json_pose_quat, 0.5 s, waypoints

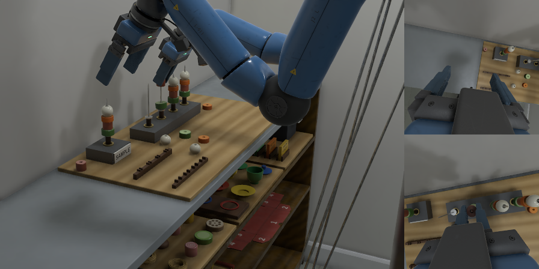R 588 -334 164, 48 -10 -87, -21 -98 0, 22. L 548 118 308, 49 -10 -87, -21 -98 0, 94. Base. Camera 108 1289 651, 20 -91 -36, -97 -22 2
{"right": {"position": [0.588, -0.334, 0.164], "rotation": [0.026, 0.963, -0.102, 0.249], "gripper": 0.022}, "left": {"position": [0.548, 0.118, 0.308], "rotation": [0.025, 0.960, -0.101, 0.258], "gripper": 0.094}, "base": [0.000, 0.000, 0.000]}

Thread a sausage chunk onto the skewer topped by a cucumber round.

{"right": {"position": [0.588, -0.335, 0.109], "rotation": [0.025, 0.963, -0.102, 0.248], "gripper": 0.020}, "left": {"position": [0.549, 0.118, 0.308], "rotation": [0.025, 0.961, -0.101, 0.258]}}
